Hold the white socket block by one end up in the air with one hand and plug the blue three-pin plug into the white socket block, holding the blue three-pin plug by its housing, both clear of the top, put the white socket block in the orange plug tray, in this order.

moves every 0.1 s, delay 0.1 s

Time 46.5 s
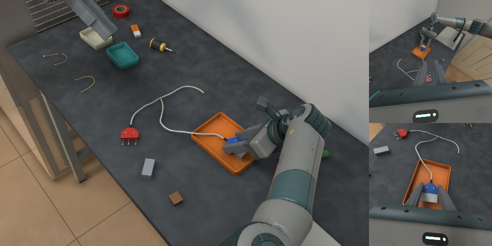C551 R532707400452577542565499576047e525644296 L461633420566565463480468407027e349641443

hold
R500498498
hold
R501494497
R502488495
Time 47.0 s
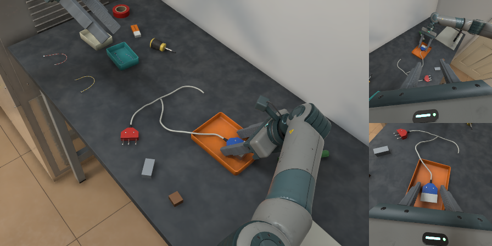C551 R533706400452577542565499576064e524644296 L461633420566565463480468407060e349641443

R507474492
R511461488
R515449485
R516444484
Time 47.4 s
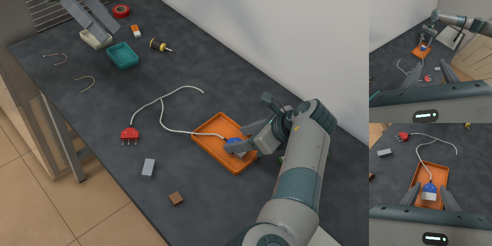C551 R535699398453578542565499576064e528639293 L461633420566565463480468407060e349641443

R515448485
R511458488
R507473491
R503485495
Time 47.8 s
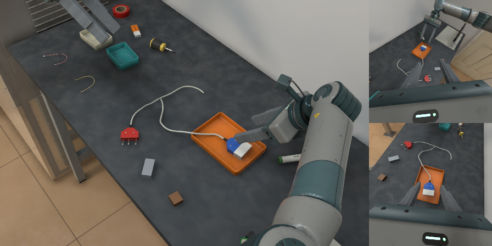C551 R540683394453578542565499576064e531632290 L461633420566565463480468407060e349641443

hold
hold
hold
hold
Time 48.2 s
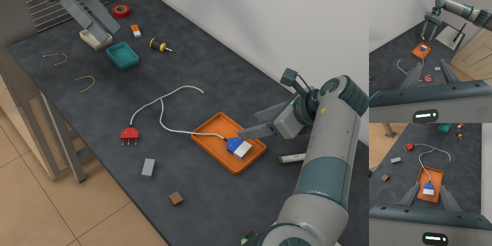C551 R540681393452577542565499576064e531631290 L461633420566565463480468407060e349641443

hold
hold
hold
hold
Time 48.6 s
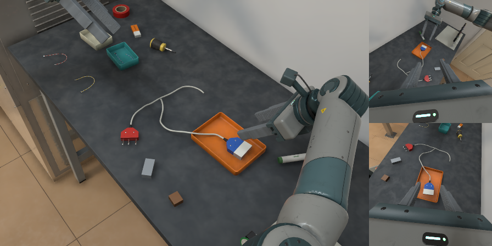C551 R540681393452577542565499576064e531631290 L461633420566565463480468407060e349641443

hold
hold
hold
hold
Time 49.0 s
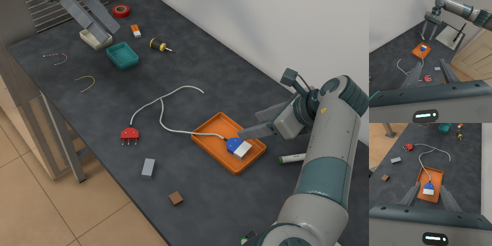C551 R540681393452577542565499576064e531631290 L461633420566565463480468407060e349641443

done
